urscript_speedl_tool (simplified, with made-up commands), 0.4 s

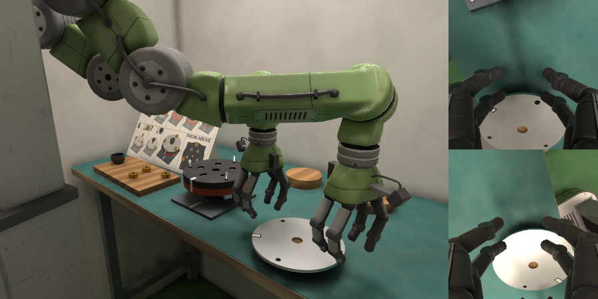R 204 323 472, 0 100 0, -89 0 -45, 49, tips 18 -33 147, 18 33 146, -18 33 146, -18 -33 146. L 77 344 659, -1 100 0, 86 1 51, 49, tips 18 33 147, 18 -33 147, -18 -33 147, -18 33 147. Base. Camera 406, -1 30 95, 100 2 0

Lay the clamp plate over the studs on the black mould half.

right: speedl(in_tool([0.024, 0.020, 0.049, 0.01, 0.01, -0.13]), a=5)
right: rq_move(154)
right: set_thumb([0.000, 0.000, 0.000])
right: set_index([0.000, 0.000, 0.000])
right: set_middle([0.000, 0.000, 0.000])
right: set_ring([0.000, 0.000, 0.000])
left: speedl(in_tool([0.000, 0.000, 0.000, 0.00, 0.00, 0.00]), a=5)
left: rq_move(155)
left: set_thumb([0.000, 0.000, 0.000])
left: set_index([0.000, 0.000, 0.000])
left: set_middle([0.000, 0.000, 0.000])
left: set_ring([0.000, 0.000, 0.000])
set_base([0.000, 0.000, 0.000])
